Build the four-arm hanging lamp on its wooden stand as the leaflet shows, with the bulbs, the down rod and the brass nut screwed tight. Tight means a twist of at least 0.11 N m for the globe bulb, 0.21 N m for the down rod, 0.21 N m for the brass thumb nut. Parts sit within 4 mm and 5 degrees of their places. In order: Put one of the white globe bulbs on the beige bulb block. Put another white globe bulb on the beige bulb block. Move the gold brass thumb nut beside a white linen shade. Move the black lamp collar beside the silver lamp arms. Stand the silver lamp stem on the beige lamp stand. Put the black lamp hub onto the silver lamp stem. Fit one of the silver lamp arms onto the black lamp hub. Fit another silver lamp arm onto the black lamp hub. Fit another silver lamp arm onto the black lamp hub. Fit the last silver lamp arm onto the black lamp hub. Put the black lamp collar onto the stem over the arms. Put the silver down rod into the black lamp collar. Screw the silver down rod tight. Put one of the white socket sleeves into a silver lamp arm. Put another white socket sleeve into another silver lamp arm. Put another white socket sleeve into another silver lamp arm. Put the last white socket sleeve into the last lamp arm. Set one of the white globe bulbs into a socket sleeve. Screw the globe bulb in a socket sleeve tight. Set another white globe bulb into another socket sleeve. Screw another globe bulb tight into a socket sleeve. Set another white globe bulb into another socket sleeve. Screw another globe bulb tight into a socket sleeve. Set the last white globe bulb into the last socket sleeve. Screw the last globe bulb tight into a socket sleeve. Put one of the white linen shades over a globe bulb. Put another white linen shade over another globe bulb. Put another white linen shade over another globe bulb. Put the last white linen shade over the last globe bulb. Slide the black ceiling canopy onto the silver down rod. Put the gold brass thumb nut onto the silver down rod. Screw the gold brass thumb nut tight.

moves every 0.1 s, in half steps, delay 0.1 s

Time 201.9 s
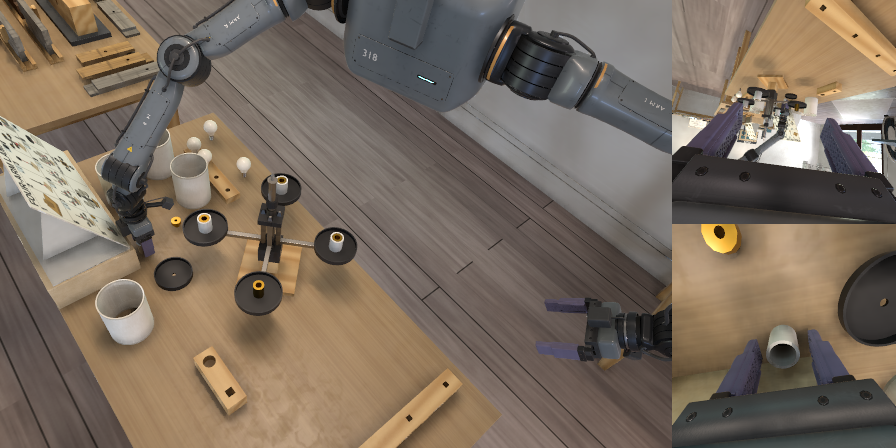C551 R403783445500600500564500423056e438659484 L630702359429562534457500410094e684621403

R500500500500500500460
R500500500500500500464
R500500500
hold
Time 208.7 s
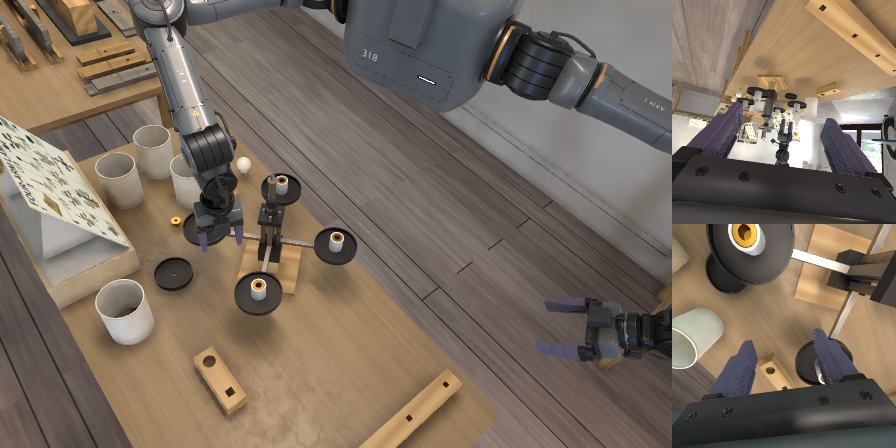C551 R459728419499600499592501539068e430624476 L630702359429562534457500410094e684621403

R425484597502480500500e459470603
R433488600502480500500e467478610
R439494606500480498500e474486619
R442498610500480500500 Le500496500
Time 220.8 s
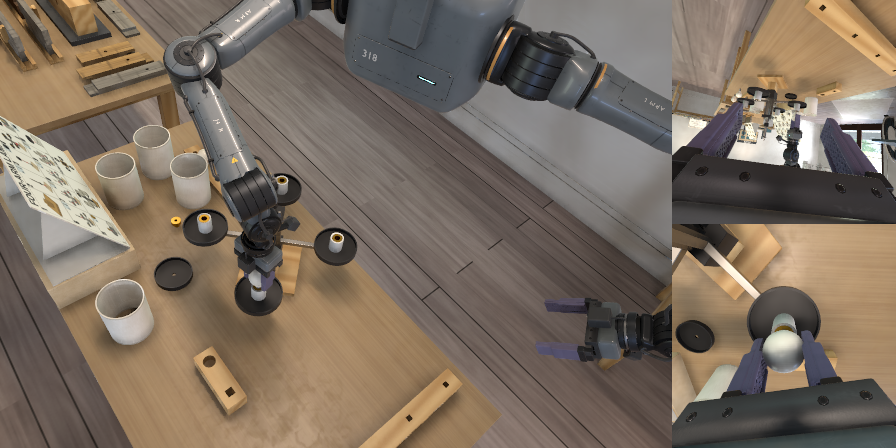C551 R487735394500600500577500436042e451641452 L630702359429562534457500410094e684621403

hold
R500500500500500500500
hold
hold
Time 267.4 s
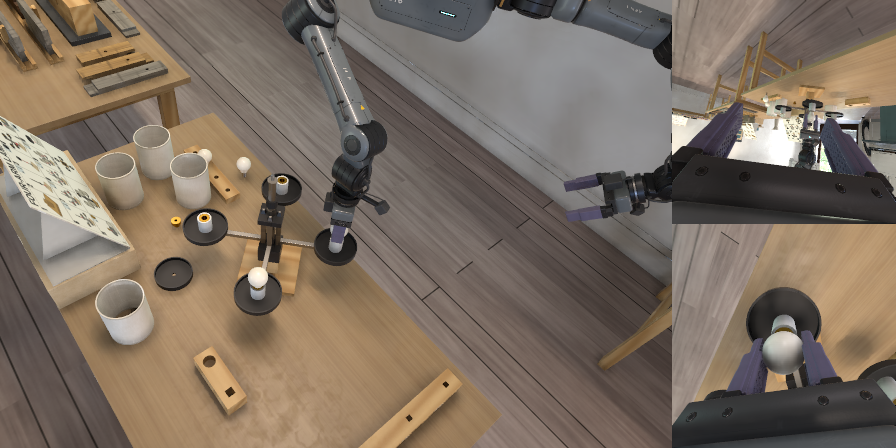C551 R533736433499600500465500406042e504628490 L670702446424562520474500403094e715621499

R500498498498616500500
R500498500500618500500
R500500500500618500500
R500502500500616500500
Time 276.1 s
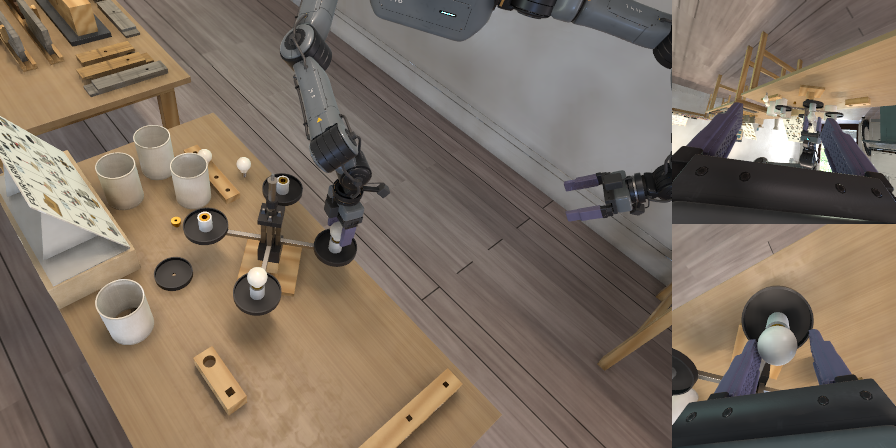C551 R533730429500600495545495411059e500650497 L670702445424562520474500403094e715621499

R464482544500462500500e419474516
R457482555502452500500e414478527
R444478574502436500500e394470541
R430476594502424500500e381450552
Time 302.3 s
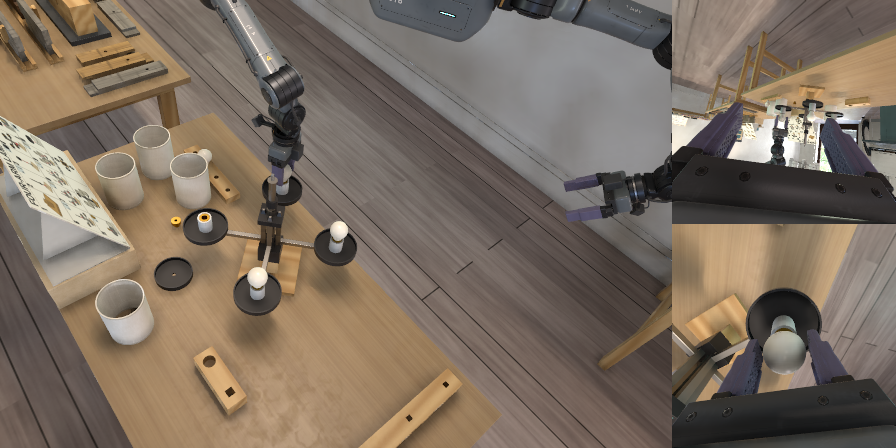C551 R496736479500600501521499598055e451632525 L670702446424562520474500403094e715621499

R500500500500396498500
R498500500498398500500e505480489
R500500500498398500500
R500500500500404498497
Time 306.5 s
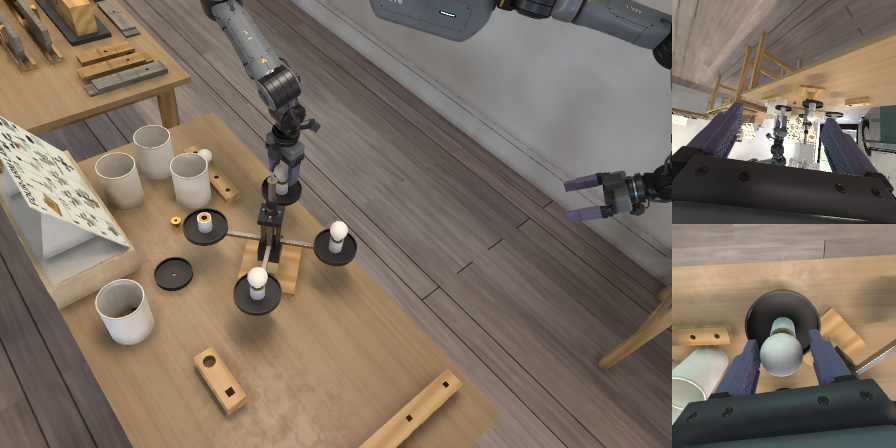C551 R496736479500600500574500433059e451642530 L670702446424562520474500403094e715621499

R501440504500460500509e488438489
R501432527500444500500e482424499
R504444557500434500500e475426518
R503462583502426499500e470444538
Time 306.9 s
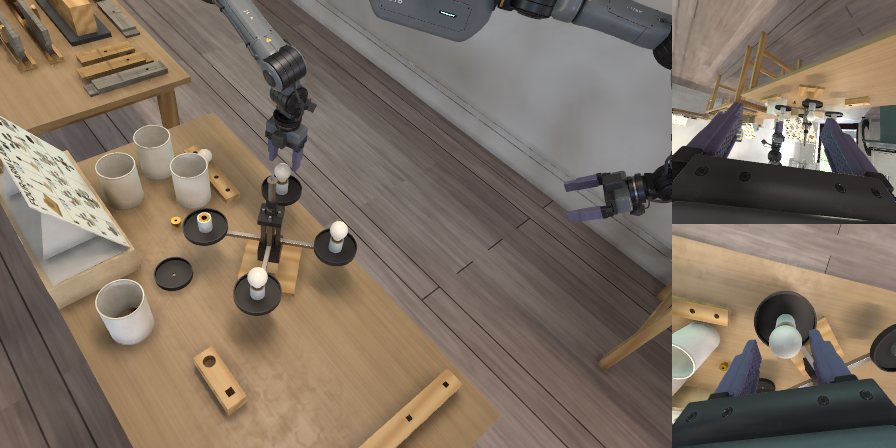C551 R496723485499600500594500467060e447627531 L670702445424562520474500403094e715621498

R495478598502420499500e467468557
R473498590500418500500e464486575
R449516571500418500500
R426534555502420500500
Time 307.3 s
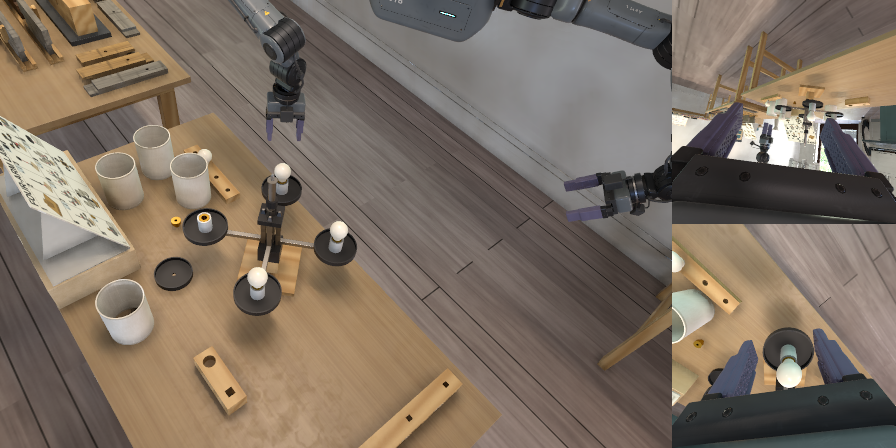C551 R491722504500600500596500528068e440623547 L670702446424562520474500403094e715621499

R410544543500420500500
R403550539500418498500
R399552538500416500500
R397552538500416500500
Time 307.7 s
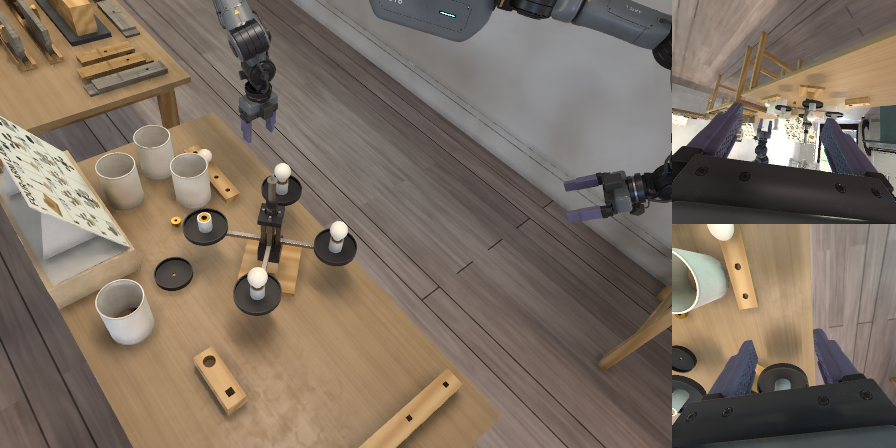C551 R470733513500600500562500579068e436625566 L670702446424562520474500403094e715621499

R399552538500416500500
R399552540500416500500
R399550538498418500500
R404548537498422500500
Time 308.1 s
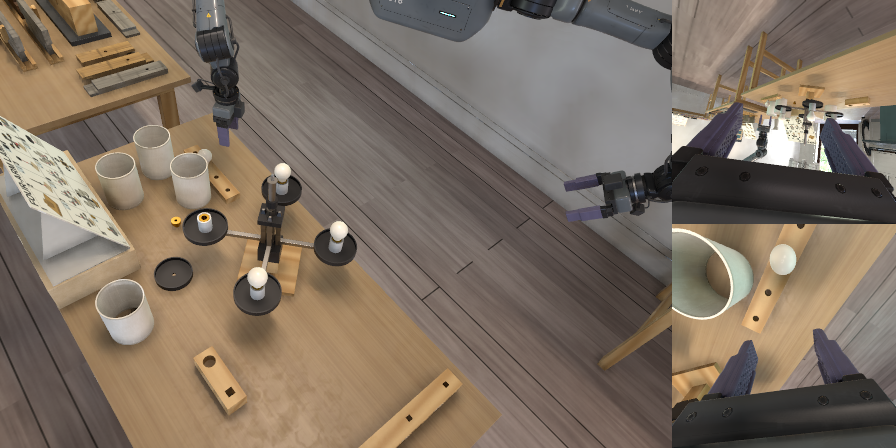C551 R447745522501600500504499600068e436626576 L670702446424562520474500403094e715621499

R413544533500426502500
R431536526500442502500
R452524517498460500500
R475512510500478500500
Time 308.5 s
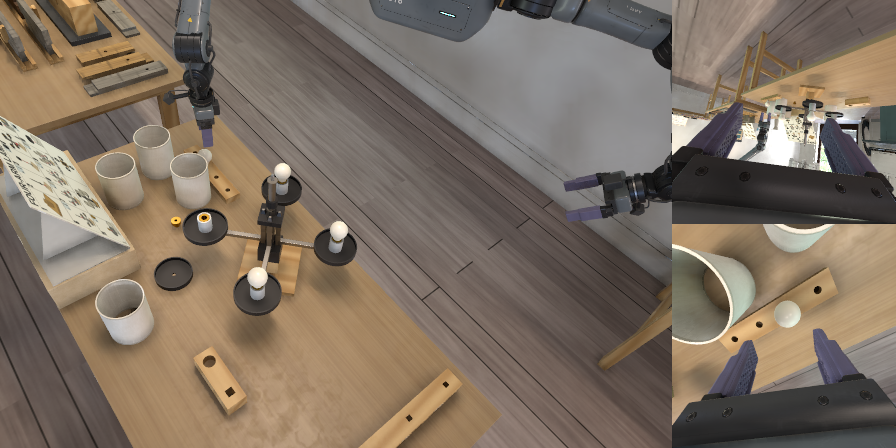C551 R432752528501600500460500592068e436627577 L670702446424562520474500403094e715621499

hold
R500500498
hold
hold
R500508500e500510502 L500510500e500508500
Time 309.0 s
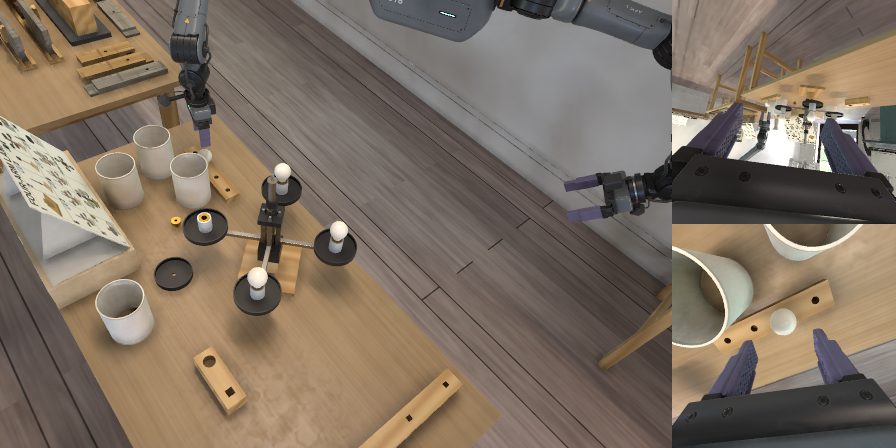C551 R431753528500600500458500591068e436627577 L670702446424562520474500403094e715621499

R500524500e500526502 L500526500e500524500
R500538502e500538502 L500538500e500538500
R500542500e500542502 L500540500e500542500
R500534498e500536502 L500532500e500536500
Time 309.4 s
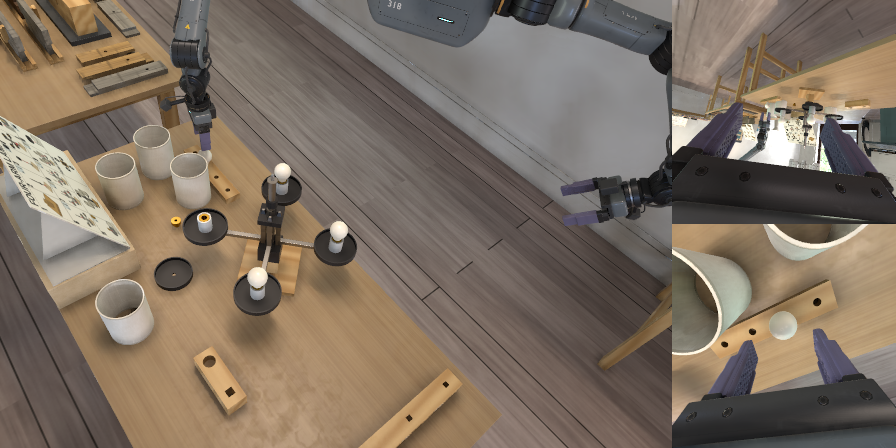C551 R431759529500600500458500591068e436635577 L670709446424562520474500403094e715628498

R500520500e500520502 L500518500e500522500
hold
hold
hold
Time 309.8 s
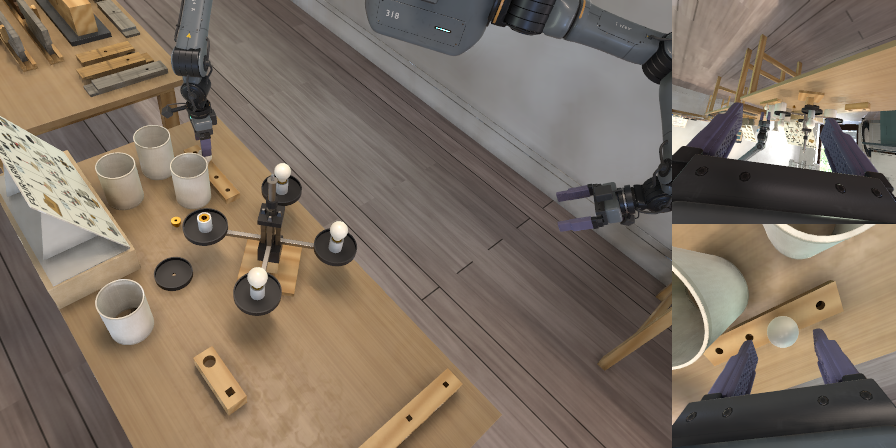C551 R431763528500600500458500591068e436637578 L670712446424562520474500403094e715631499

hold
R502528500
R502554499
R504560499
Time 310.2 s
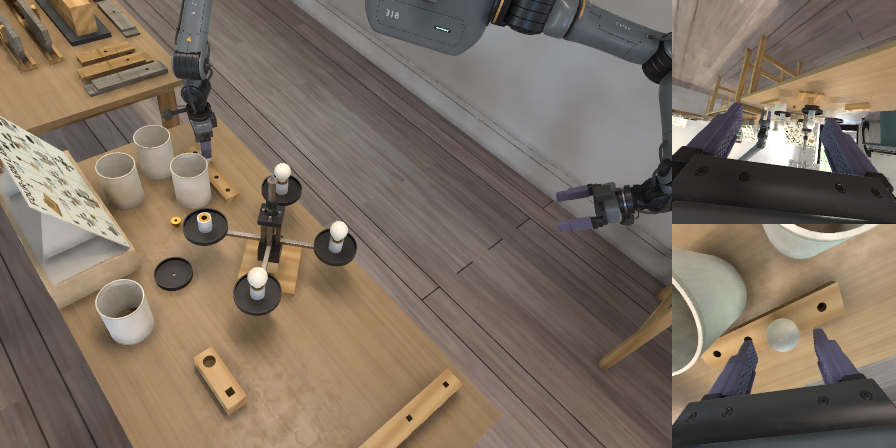C551 R431769528500600500458500591068e436640574 L670712446424562520474500403094e715631499

R502552500
R500530500
hold
R498500500
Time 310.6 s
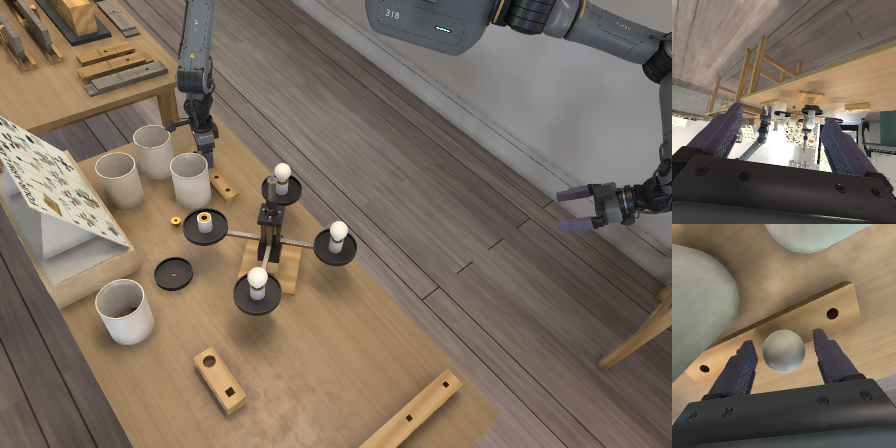C551 R432776528500600500458500591068e437644570 L670712446424562520474500403094e715631499

R498500501500500500460
R500500500500500500460
R500500500500500500460
hold
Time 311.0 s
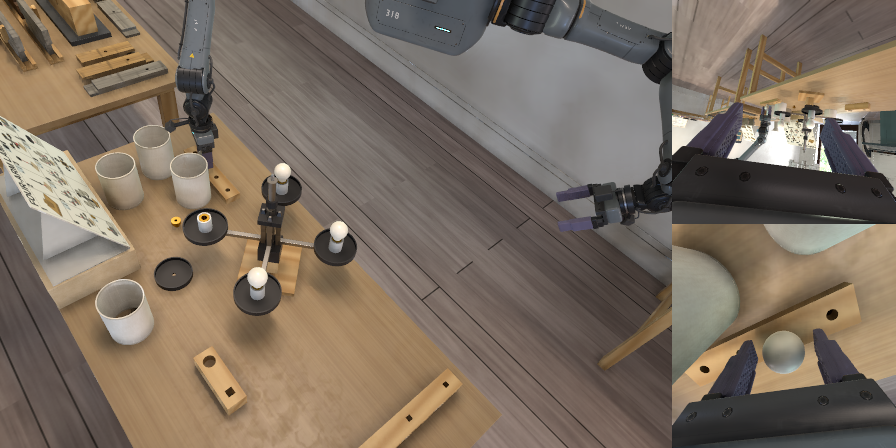C551 R431776528500600500458500591067e437644570 L670712446424562520474500403094e715631499

hold
R500500500500500500460
R502500500500500500490
R500500500500500500490
R500500500500500500490
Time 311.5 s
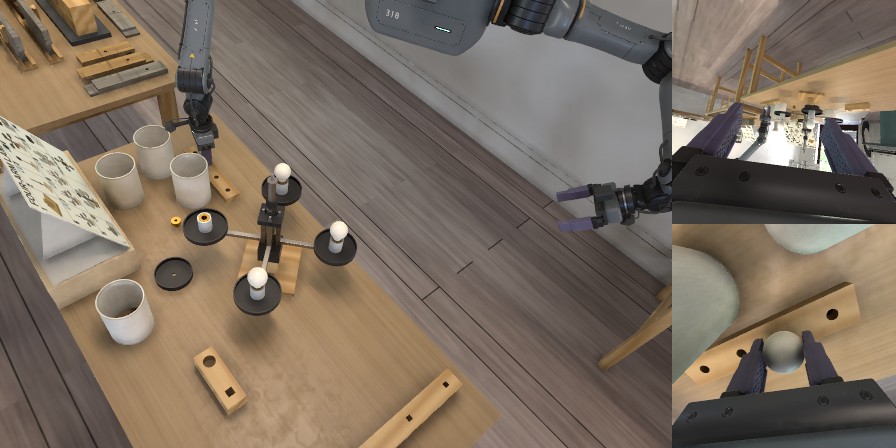C551 R431776528500600500458500591043e437644570 L670712446424562520474500403094e715631499

hold
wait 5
R500474498
R501446496500494500500
R501428490500480500500
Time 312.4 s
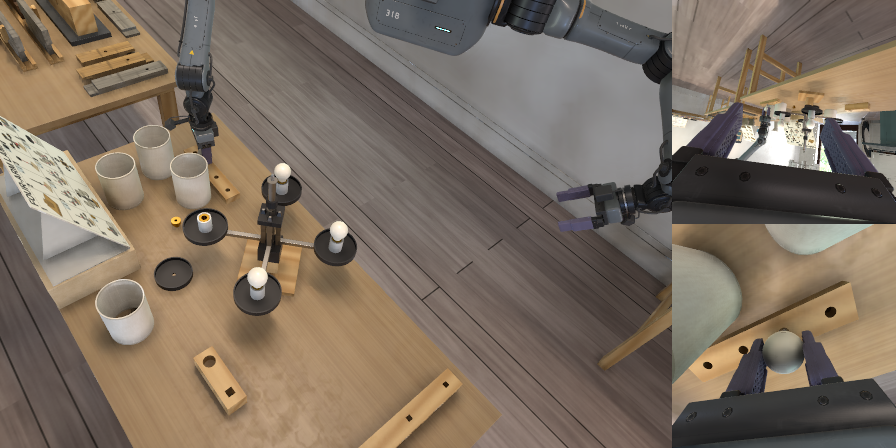C551 R432770528500600500456500590043e437641573 L670712446424562520474500403094e715631499

R502418484500466500500
R506404475500452500500
R506392470500440500500
R508386463500432500500
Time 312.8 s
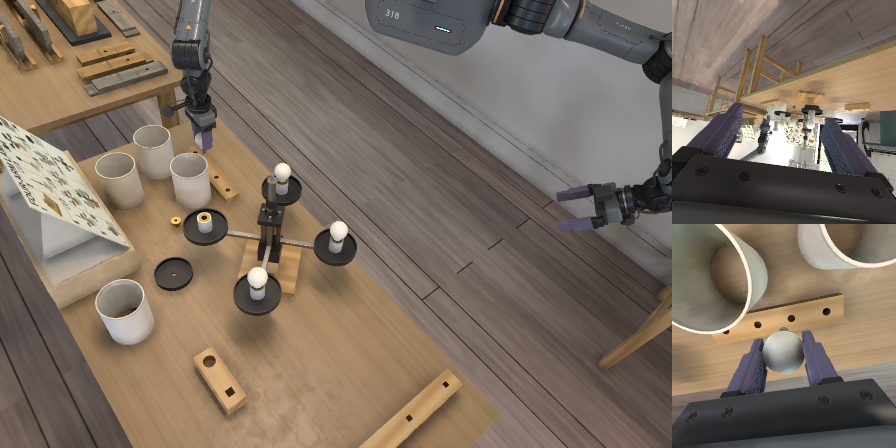C551 R433749523499600499428500569043e436633581 L670712446424562520474500403094e715631499

R510390455502428499500
R512400439502424499500
R516414422500422500500
R521436404500422500500e496476420
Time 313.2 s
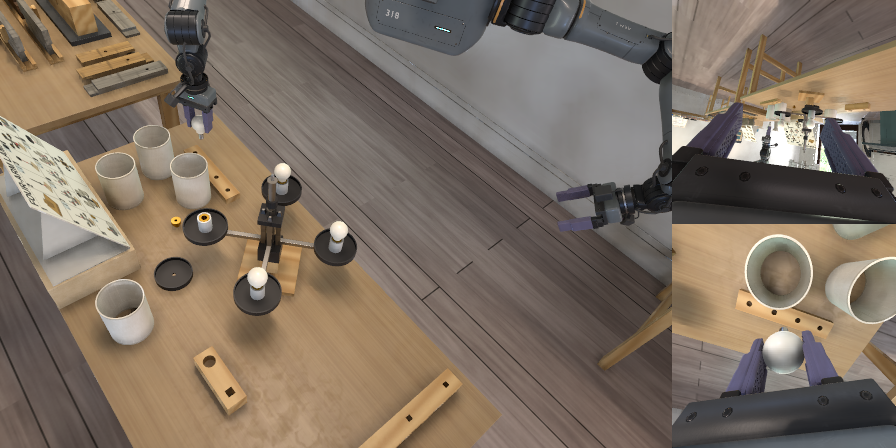C551 R435727510500600499402500519043e436629578 L670712446424562520474500403094e715631499

R522458392502424500500
R522476382500428500500
R524492382500432500500
R524498382500432500500
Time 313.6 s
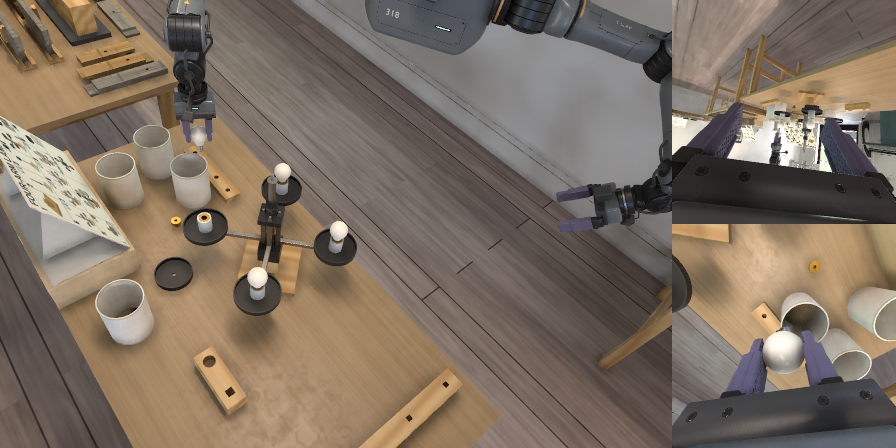C551 R440721485500600500407500465043e438626554 L670712446424562520474500403094e715630498

R525500380500434500500e539492382
R525500380498434500500e550490385
R524498382498434500500
R523500388500438500500
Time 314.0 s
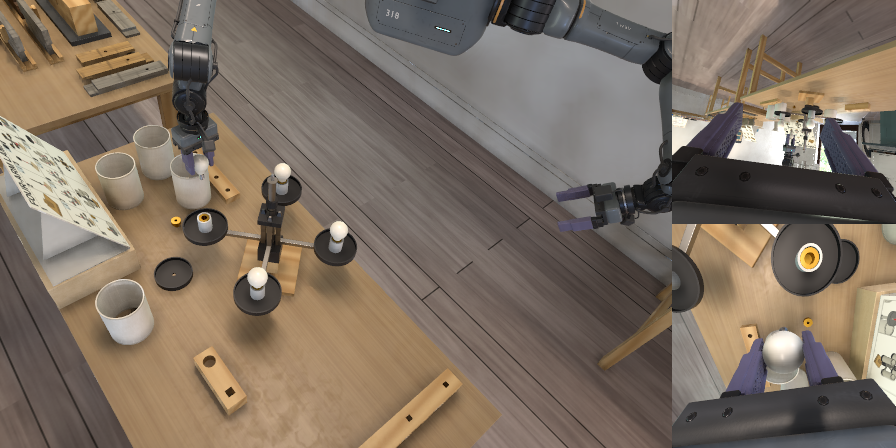C551 R445721459501600500436500423043e449624527 L670712446424562520474500403094e715631499

R521504396500442502500
R516510423498458501500
R509520457498476501500
R502524484500490500500
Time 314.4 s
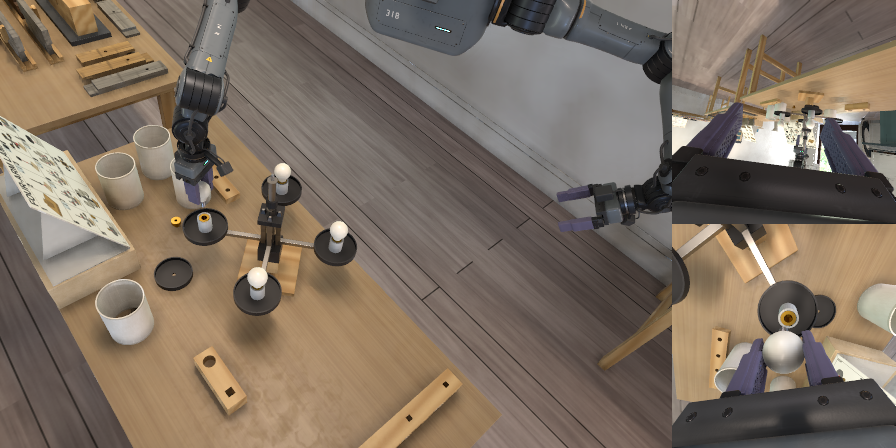C551 R449723442500600499464500407043e463627510 L670712445424562520474500403094e715631499

R499520498
hold
hold
hold
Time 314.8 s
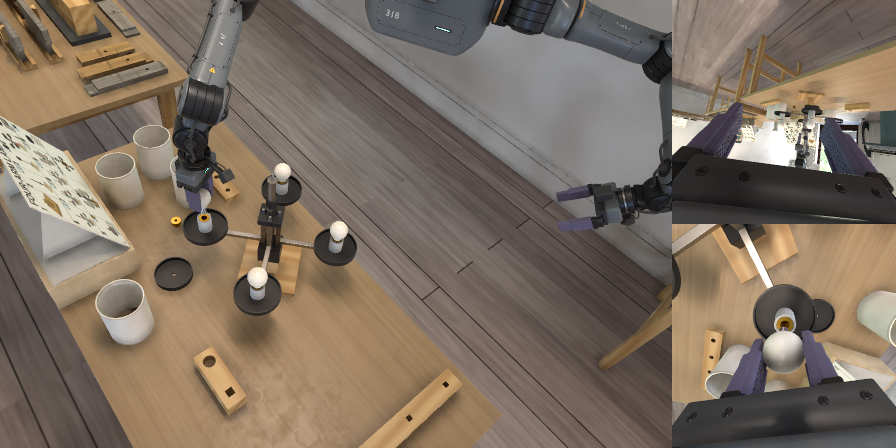C551 R448726442500600500465500406043e464629509 L670712446424562520474500403094e715631499

hold
R500516498500500502500
R501530496499500504500
R502530499
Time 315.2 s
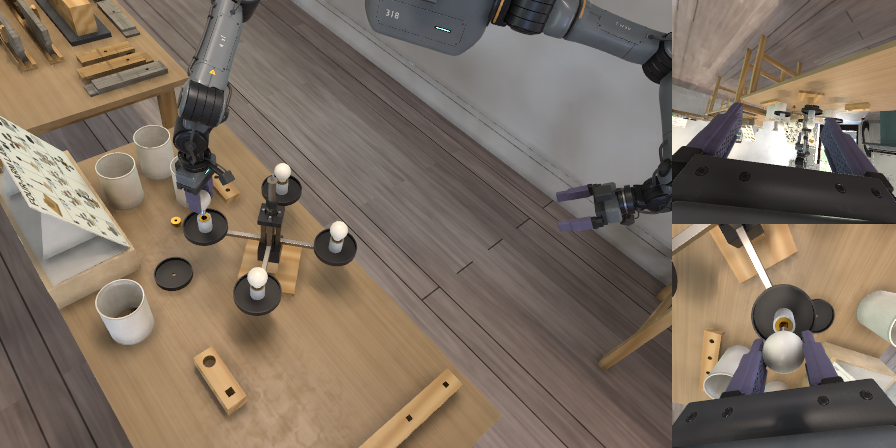C551 R448729441499600500465499406043e465631508 L670712446424562520474500403094e715631499

R500522498
R499520498
R500518500
R500512502
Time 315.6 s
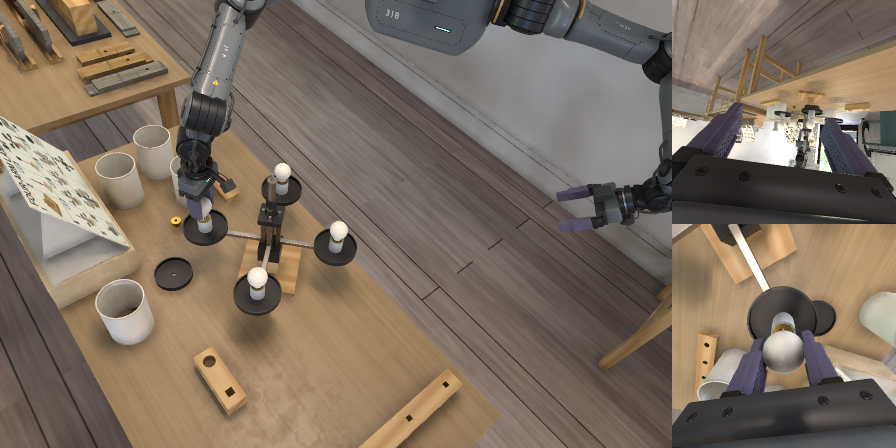C551 R449734441499600499465499406043e466634508 L670712446424562520474500403094e715631499

hold
hold
R500502500500548500500
R500502500500596500500
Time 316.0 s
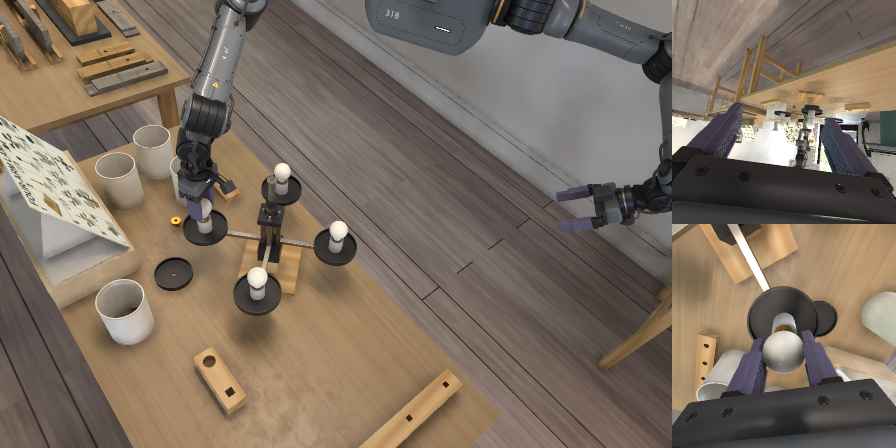C551 R448734441499600500452499412043e467635507 L670712446424562520474500403094e715631499

R500502500498612501500
R500502500498612501500
R500502500498614501500
R500502498498614501500
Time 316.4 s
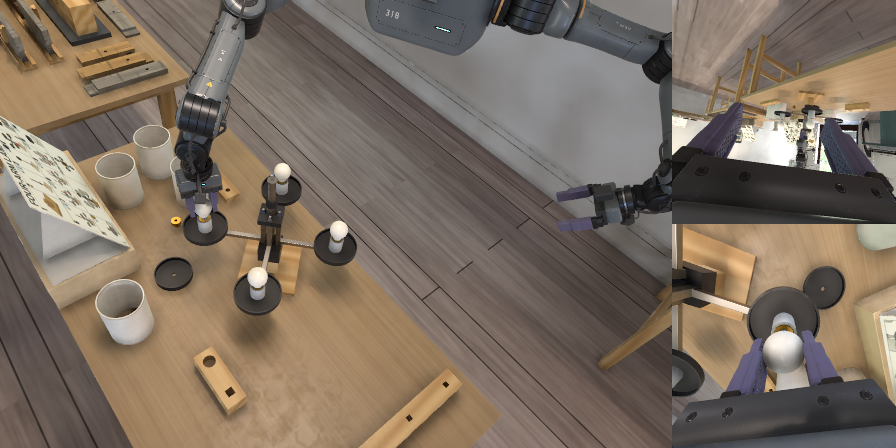C551 R449734441499600500402499479043e467639508 L670712446424562520474500403094e715631499

R498504500498614501500
R498504500500612502500
R500504500500612502500
R500504500500614502500
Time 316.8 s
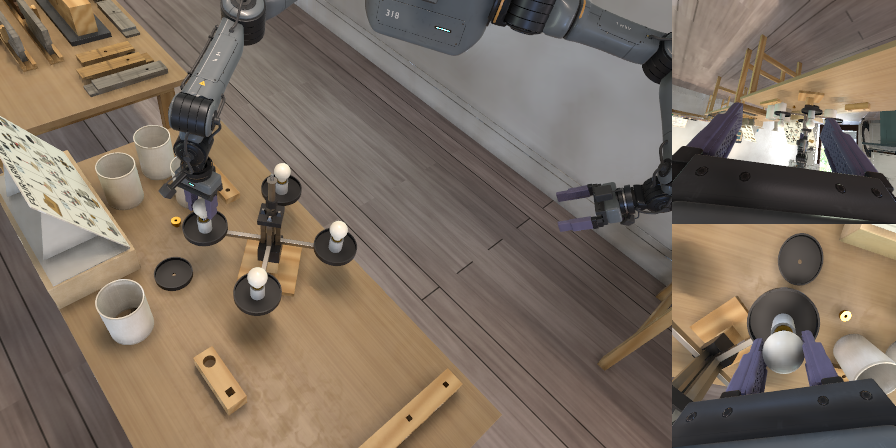C551 R449734441499600500420500561043e468643508 L670712446424562520474500403094e715631499

R500504502500614502500
R500502502500612500500
R500502500498612500500
R500502500498614500500
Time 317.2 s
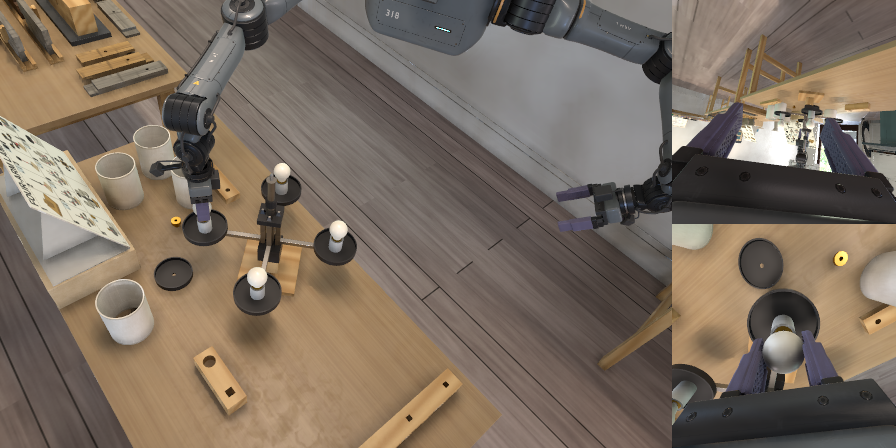C551 R448734441499600500494500600043e469646508 L670712446424562520474500403094e715631499

R500500498498612500500
R500500498498612501500
R500502498498614501500
R499502498496614501500
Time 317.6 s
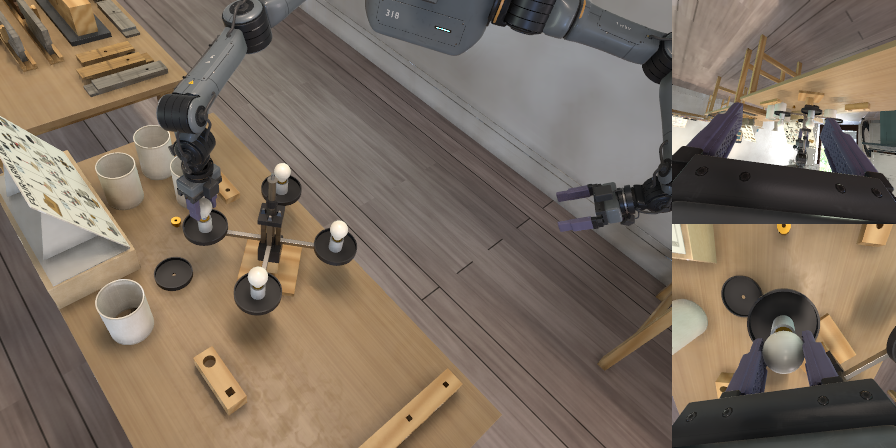C551 R449734441499600501572500569043e470647507 L670712446424562520474500403094e715631499

R499504498495612503500
R499504498497612503500
R499504498497612503500
R499504498497612503500
